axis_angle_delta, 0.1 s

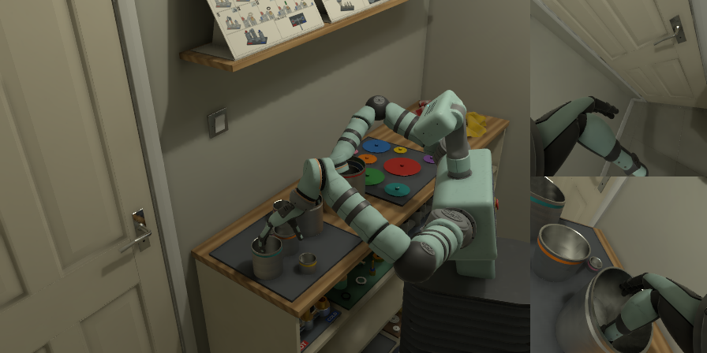R 557 -81 106, 0 0 -100, 100 -1 0, 80, tips 15 -3 105, 18 92 103, 4 87 107. L 472 467 365, 0 0 -100, -80 -61 0, 81, tips 13 10 103, 18 -89 104, 3 -90 105. Base. Camera 119 1462 1168, 31 -81 -50, -94 -33 -6

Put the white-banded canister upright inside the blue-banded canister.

right position: 0.0 0.0 0.0; rotation: 0.12 0.95 0.29 0.2; gripper: 8.1; thumb: 1.1 -2.7 -1.3; index: 0.1 0.9 -0.5; middle: -0.3 2.2 -0.8
left position: 0.0 0.0 0.0
base: 0.0 0.0 0.0
